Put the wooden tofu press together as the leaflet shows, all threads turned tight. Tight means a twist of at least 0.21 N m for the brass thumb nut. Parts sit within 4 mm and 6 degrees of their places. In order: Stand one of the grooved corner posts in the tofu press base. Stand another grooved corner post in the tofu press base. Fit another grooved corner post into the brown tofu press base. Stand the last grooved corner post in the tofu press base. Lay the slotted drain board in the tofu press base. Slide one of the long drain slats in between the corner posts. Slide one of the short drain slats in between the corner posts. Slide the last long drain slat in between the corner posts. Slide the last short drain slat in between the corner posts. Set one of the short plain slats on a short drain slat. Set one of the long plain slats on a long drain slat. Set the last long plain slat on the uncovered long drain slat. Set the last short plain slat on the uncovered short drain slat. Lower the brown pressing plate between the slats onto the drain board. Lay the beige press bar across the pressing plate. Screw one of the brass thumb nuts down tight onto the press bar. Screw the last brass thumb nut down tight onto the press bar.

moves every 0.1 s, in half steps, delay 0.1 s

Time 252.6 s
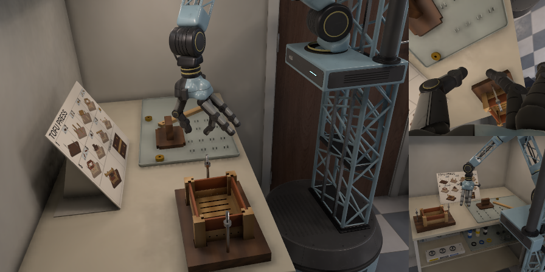C528 R486634518505600498595494468041t500467675i530624657m500531678r470625657e525485591

R445508594502474502500
R446508597502474502500e486514573
R446510597500474502500
R446510597500472502500
R447508595502472502500
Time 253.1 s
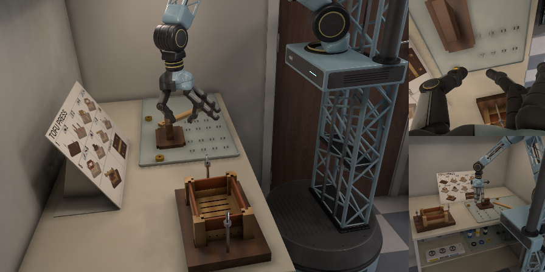C528 R471637544504600499600496493041t500467675i530624657m500531678r470625657e521489611

R448510591502474500500
R452512582502478500500
R460512569500482502500
R474512545500486502500
R486510526
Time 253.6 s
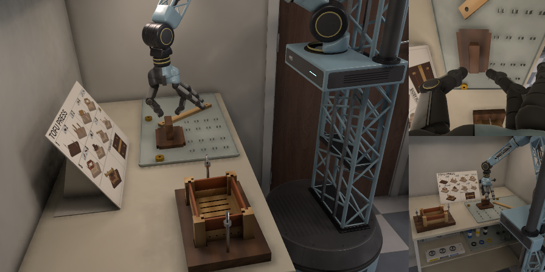C528 R460640563504600500599496513041t500467675i530624657m500531678r470625657e519494624

R494508509502498500500
R499504504
hold
hold
hold
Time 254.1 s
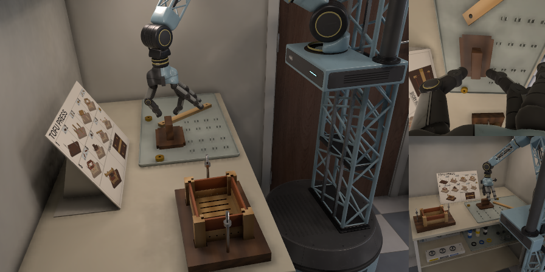C528 R459641565504600500599496514041t500467675i530624657m500531678r470625657e519495625

R500500498
hold
hold
hold
R500510500
R500520498
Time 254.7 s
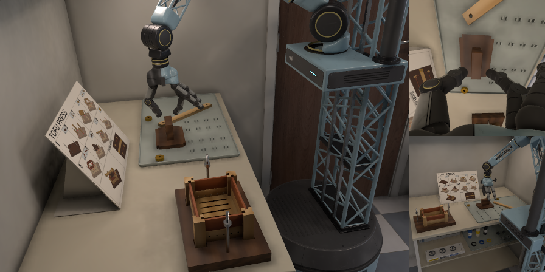C528 R459642565504600500599496514041t500467675i530624657m500531678r470625657e518495624

R500534498
R500542498
R500538498
R500528500
R500512500
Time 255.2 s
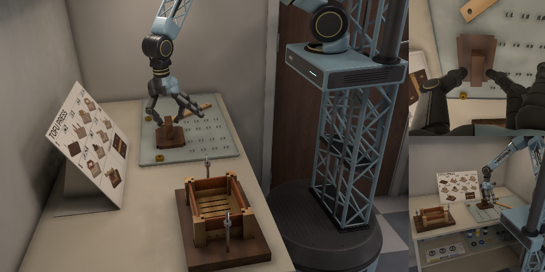C528 R459651564504600500599496514041t500467675i530624657m500531678r470625657e514500623

R502504500
hold
R500500500500498500500
hold
hold
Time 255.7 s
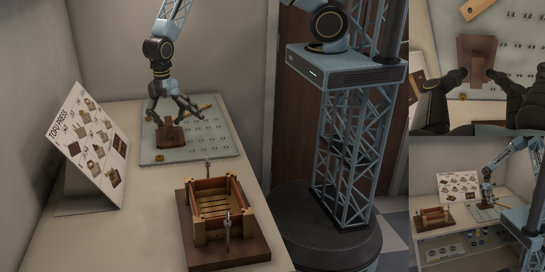C528 R459651564504600500599496515041t500467675i530624657m500531678r470625657e514500623

Rt500501500m500499500
R500502500t500504500m500496500
hold
Rm500496500
Rt500504500m500496500
Rm500496500
Rt500504500m500496500
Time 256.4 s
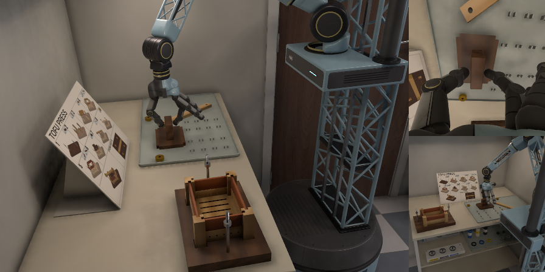C528 R459652564504600500599496515031t500472675i530624657m500526678r470625657e514501623

Rt500504501m500496501
Rm500496500
Rt500499500m500499500
R500498500t500508497i500497503m500486495r500498502
R502490500t500516493i500494505m500474488r500494505
R500478498t500523490i500493506m500466483r500491507
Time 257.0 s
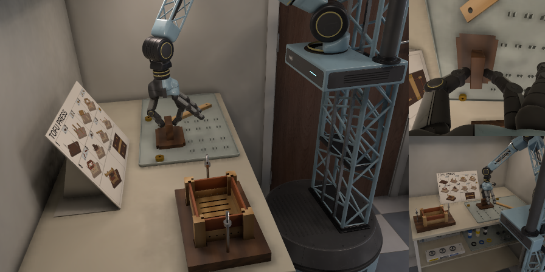C528 R459651564504600500599496515024t500475676i530623658m500521678r470624658e514500623

R502460482i500492506r500492507
R502446462t500523491i500492506m500467484r500492506
R507446432500498500500i500492506r500492506
R509454412500496500500i500492505r500492505
R510462398500496500500i500492505r500492505
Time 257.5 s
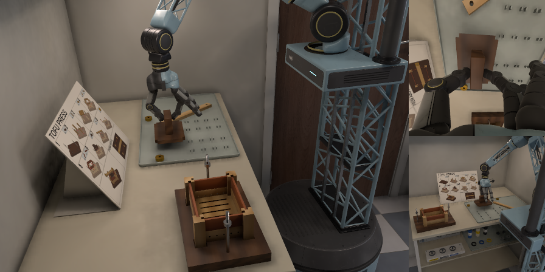C528 R460640554504600500599496516021t500476675i530612667m500521677r470611668e517495617

R510468396500496500500i500492505r500493504
R511470394i500492505r500492504
R510472396500496500500i500492504
R512472396i500493504r500494503
R513474394500496500500i500494503r500494503
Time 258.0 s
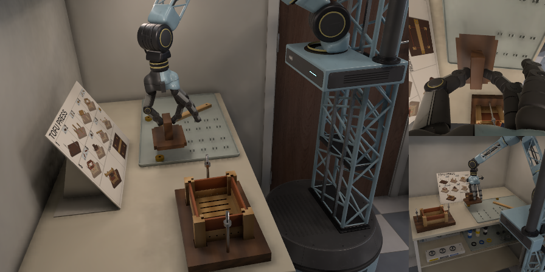C528 R463632526504600501598496519021t500476675i530600674m500521677r470600674e515496600

R513474394
R511474394498496502500
R512474396498496502500
R514476397500496500500e493522437
R517478393500496500500
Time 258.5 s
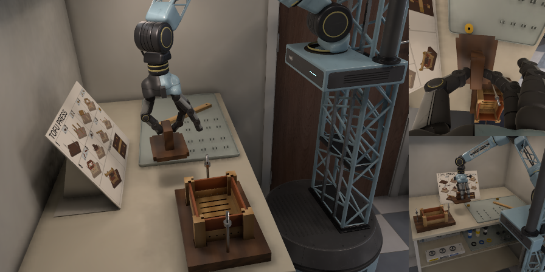C528 R466626498503600501597496522021t500476675i530595676m500521677r470595676e514500583

R517480393
R520482396500498502500
R522484396500496502500
R529486396
R536486399
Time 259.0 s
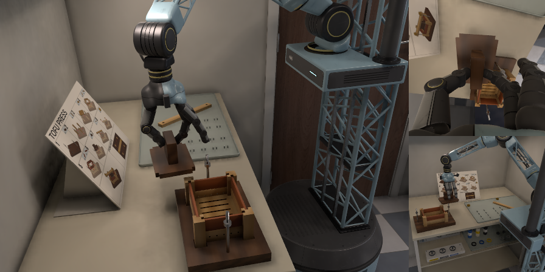C528 R471621470503600501597496525021t500476675i530595676m500521677r470595676e514507563

R549488404
R560494413498502500500
R575498426498506500500
R586502443498508500500
R584508461500510502500
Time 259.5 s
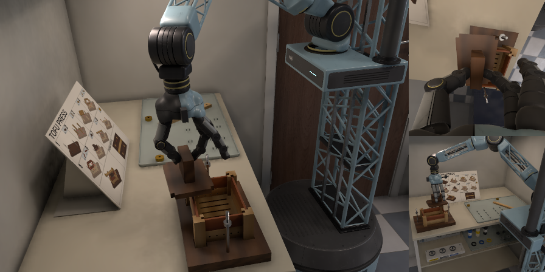C528 R487620446504600501597496523021t500476675i530595676m500521677r470595676e521509547

R571514476500508500500e516492483
R545514489500506500500
R523514497
R510508500
R504504501
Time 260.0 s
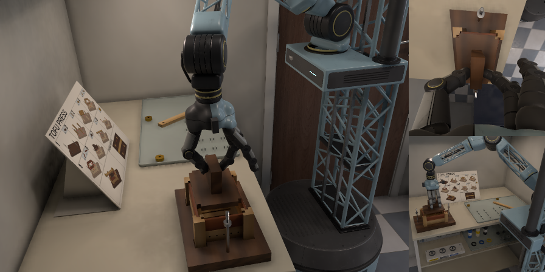C528 R501624442503600501598497517021t500476675i530595676m500521677r470595676e523507544

hold
hold
R500498500
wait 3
R500504498500500498500
R503510497
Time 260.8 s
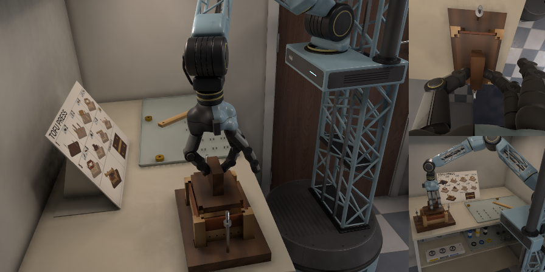C528 R501625441503600501598497517021t500476675i530595676m500521677r470595676e523508543

R503514497
R500514500
R500518502
R500526500
R500540500
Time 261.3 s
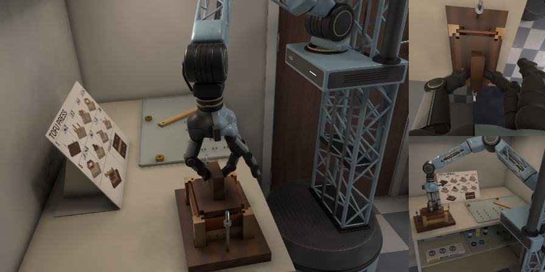C528 R501629441504600501598496517021t500476675i530595676m500521677r470595676e522511542

R500552500
R500554498
R503548497
R502546498
R502542498
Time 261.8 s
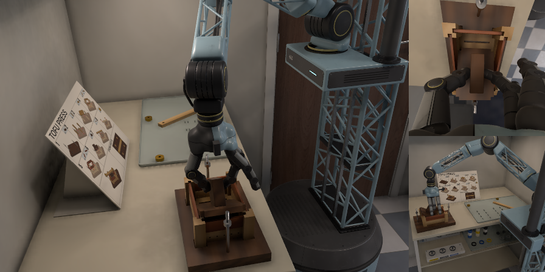C528 R501639441504600501598496517021t500476675i530595676m500520677r470595676e520516539

R502528500
hold
hold
R502508500
R502494500
R502474500
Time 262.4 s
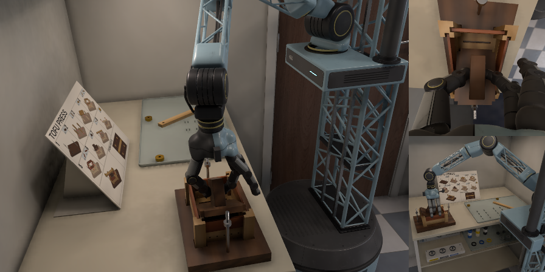C528 R501641441504600501598496517021t500476675i530595676m500520677r470595676e520516539

R500454500
R500440500
R500442502
R500442500
R502444500
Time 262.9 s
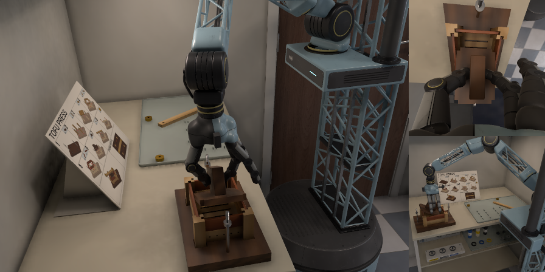C528 R501629441504600501598496517021t500476675i530595676m500520677r470595676e523509542

R500454500
R500468502
R500484502
hold
hold
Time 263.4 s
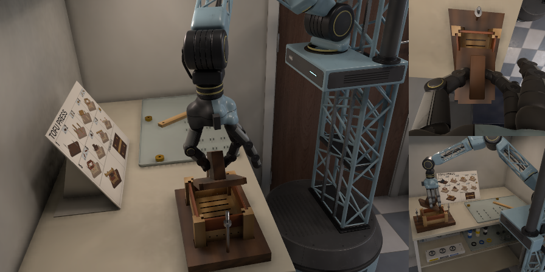C528 R501620441504600501598496517021t500476675i530595676m500520677r470595676e524506543

hold
hold
R500504500501500496500
R498512498502500492500
R498518498502500490500
R500518498504500489500
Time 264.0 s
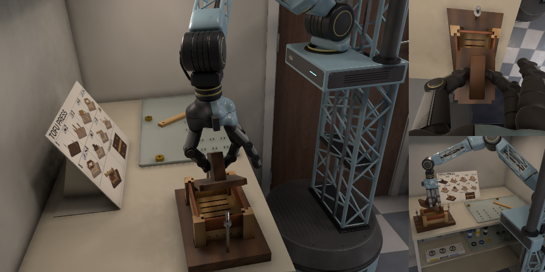C528 R501622441508600502598492517021t500476675i530595676m500520677r470595676e522510542

R500518498504500489500
R500518498502500490500
R498516498501500494500
R500514500
R500520500
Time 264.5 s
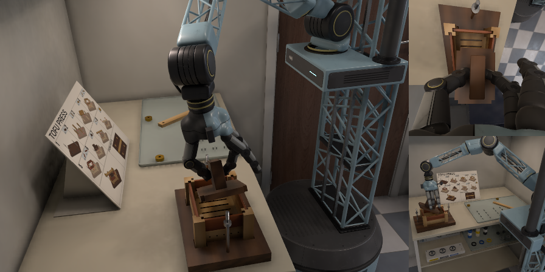C528 R501627440516599505597484517021t500476675i530595676m500520677r470595676e520517540

R500528500
R500540500
R500550502
R501554504i500499500m500470487r500499500e487530495
R507558504
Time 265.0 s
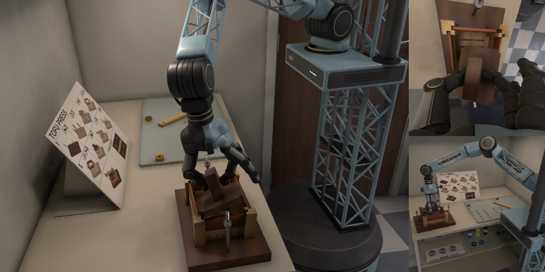C528 R500635440516599505597484517022t500473676i530595676m500517674r470595676e518521539

R508558500
R504544499
R504532501
R504532501
hold
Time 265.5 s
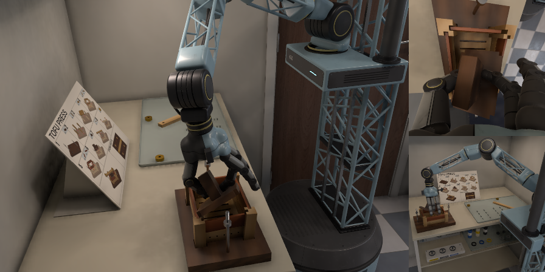C528 R500640440517598504597483517023t500472676i530594676m500518673r470594676e516525538

hold
R506524501
R506516501
R506508501
R506498501
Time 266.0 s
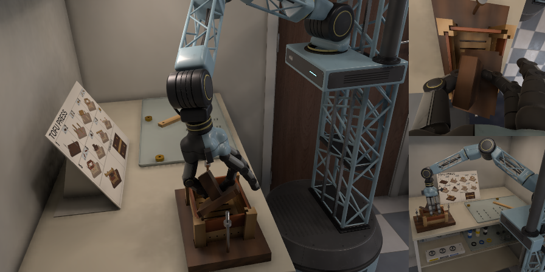C528 R501640440517598505597483517023t500472676i530594676m500518674r470594676e517524538

R506490501
R504482501
R502470500m500470487
R502460500m500468485
R500450502t500523491m500466483
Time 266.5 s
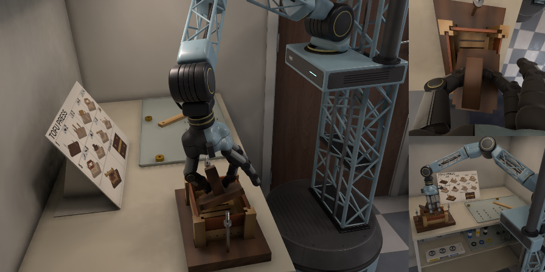C528 R501634440516599505597484517022t500475676i530594676m500520677r470594676e518520539

R500446502
R500444500
R500448500
R498458502t500522491m500464482
R500472502
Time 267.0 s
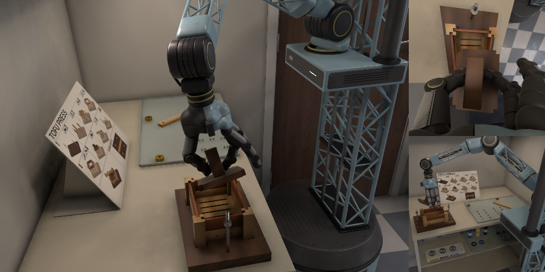C528 R501621440515599505597484517022t500475676i530594676m500520677r470594676e521513541

R500488500
R500494500
hold
hold
hold
R502488500
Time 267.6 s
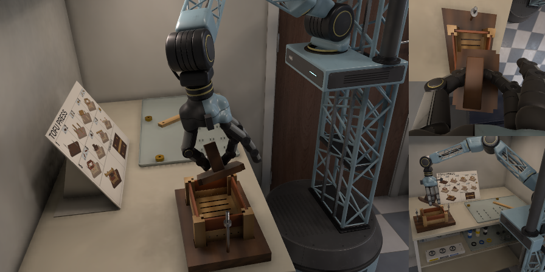C528 R501619440515599505597484517022t500475676i530594676m500520677r470594676e521513542

R500476502t500521492m500464481
R494472509
R486476519
R469486540500498502500
R454496560499498504500
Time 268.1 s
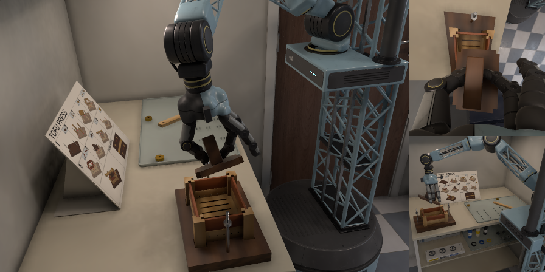C528 R499614443515599505597484517022t500475676i530594676m500520677r470594676e521509546

R440504577496498507500
R437508585496496507500
R436516587496498509500m500463480
R436524587498500510500e484482566
R439534585498500510500e483490562
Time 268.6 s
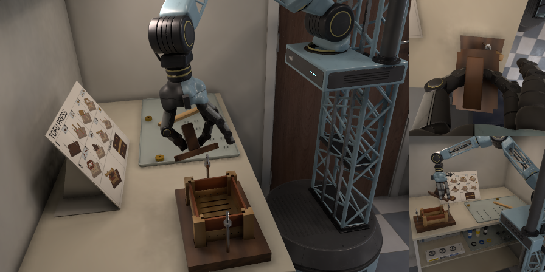C528 R483617464508600503598492520022t500475676i530594676m500520677r470594676e517503562

R441542583497500512500e486492556
R443548582497502512500e489494551
R444548580496502509500
R444552578496502509500
R444554578498502510500
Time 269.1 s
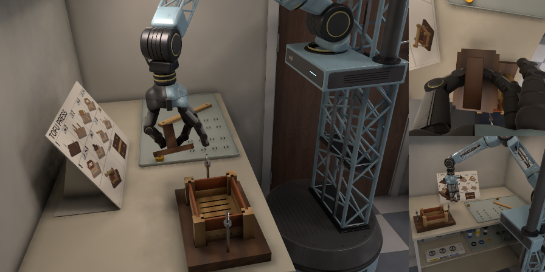C528 R467629485499600500598501519022t500475676i530594676m500520677r470594676e513503576

R447558575498502510500t500520493m500462479
R450562571498502508500
R461566555
R475564538500502502500
R488546516
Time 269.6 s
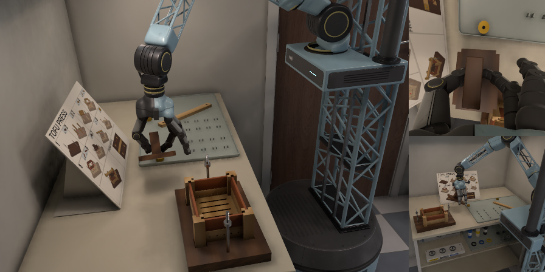C528 R454646503493600499598507517022t500475676i530594676m500519677r470594676e508509583

R497528505500500502500
R500510500
R502504500
hold
hold
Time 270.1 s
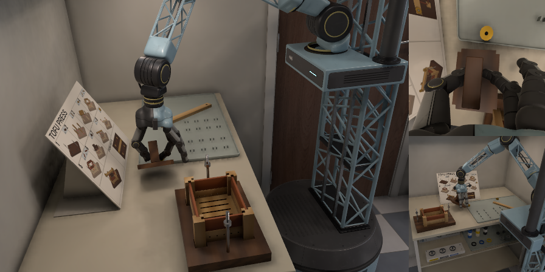C528 R453652504492600498598508517022t500474676i530594676m500519677r470594676e507511582

hold
Rm500462478
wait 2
R500506500
R500512500500500502500
R500516500
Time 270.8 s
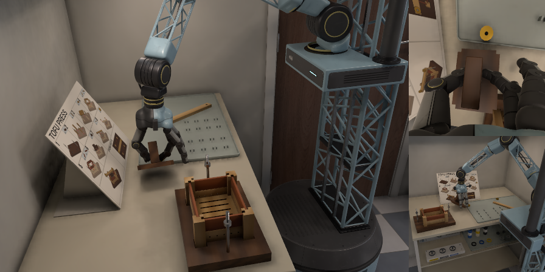C528 R453654504491600498598509517022t500474676i530594676m500519677r470594676e506511581

R500514500500500502500
R501512494500500502500
R503510488
R505510485
R503512486
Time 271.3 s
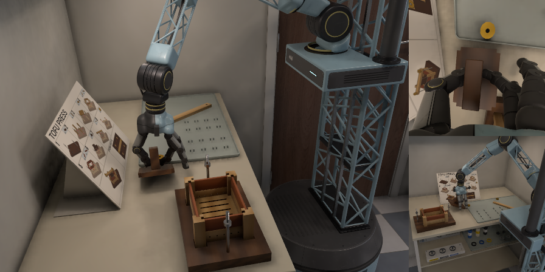C528 R454657502490600499598510517022t500474676i530594676m500519676r470594676e506513578

R503514488
R502514490
R502514490
R502514490
R502514490
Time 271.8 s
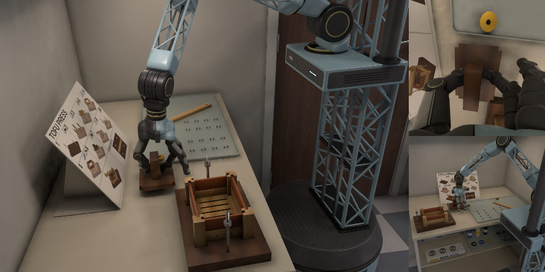C528 R454661499490600499598510517022t500473677i530594676m500518675r470594676e505516575

R501510494
R500506498
R500502500
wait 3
Rt500511497m500481492
R500498500t500501500m500499500
Rt500499500m500501500
R500498500
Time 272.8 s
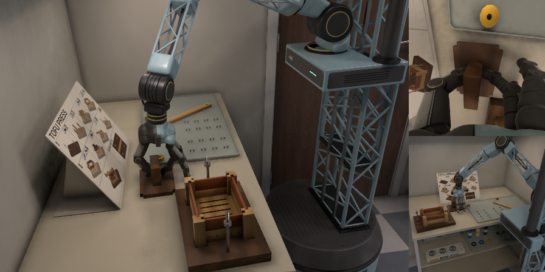C528 R454663498490600498598510517026t500471677i530594676m500520676r470594676e505517574

Rt500500499
Rt500499500m500500499
R500492498500500498500t500496499i500502499m500504500r500502499
R499486494501500494500t500493499i500515492m500511501r500515492
R498478491502500492500t500495499i500517491m500511502r500520489
R498474489502502490500t500498499i500517490m500508502r500520488
R499470487501502488500i500515489r500517488
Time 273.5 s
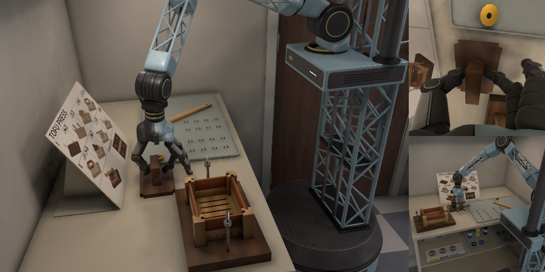C528 R454659497494600499598506517041t500465676i530608669m500529677r470609668e504518575

R499470487501502488500t500501500i500513490r500511491
R498478491502500490500i500510492r500508494
R499484494501500494500
R501492496501500496500i500503498r500502498
R498494500
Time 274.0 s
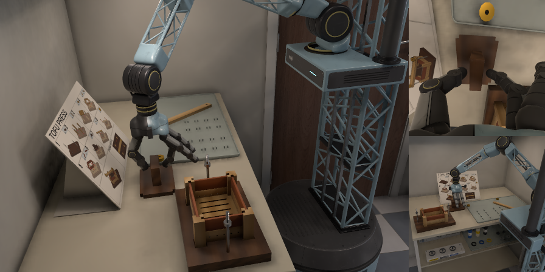C528 R454653494503600500599497516042t500466676i530623658m500531678r470624657e503520576

hold
hold
hold
Rt500504500m500497501
R498500502500502500500t500505500m500496501
Rt500505500m500495500
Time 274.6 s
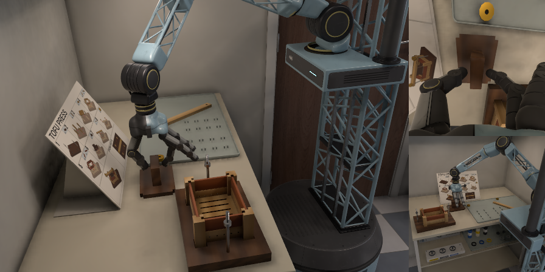C528 R454653494503600500599497515038t500468676i530624657m500529678r470624657e503520576

Rt500505500m500494500
Rt500505500m500494500
Rt500505500m500495500
Rt500505500m500494500
Rt500505500m500499500
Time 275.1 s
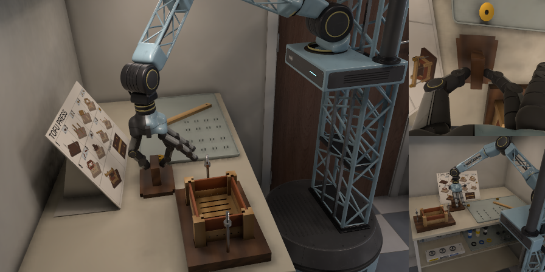C528 R454653494503600500599497515025t500475676i530624657m500523679r470624657e503520576

Rt500504498m500491497r500499501
Rt500513495i500497503m500478491r500496504
Rt500521491i500493506m500466484r500493505
Rt500523490i500491508m500464482r500492506
R500496500t500523490i500492506r500492506
R500486500i500492506r500492505
R500472500i500493505r500492505
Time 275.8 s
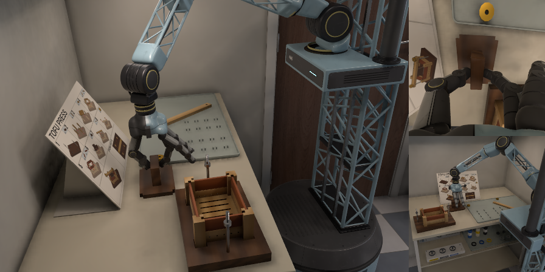C528 R454653494503600500599497515022t500476675i530613666m500521678r470615664e503520576

R502448498r500492505
R504426491r500493504
R511410476e518464502
R521406458500498498500i500502499r500494504e521466490
R532416437
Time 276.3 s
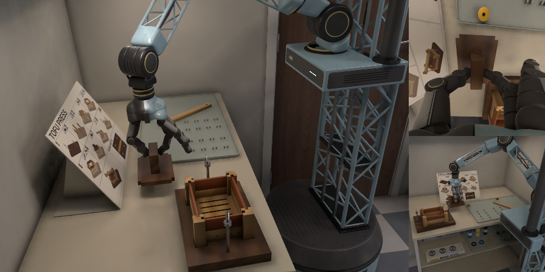C528 R456636491503600500599497515021t500477675i530606672m500521678r470604670e507511577

R539428423500498500500r500495503
R546448412r500493503
R548460408500498500500r500493503
R555474406500496500500
R559484406
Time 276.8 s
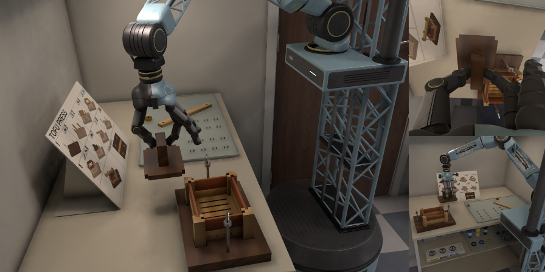C528 R467621469504600501598496517021t500477675i530608670m500521678r470596675e514508562

R565492410500498500500
R570496415
R583502426
R593506440e523496462
R588510460498502500500
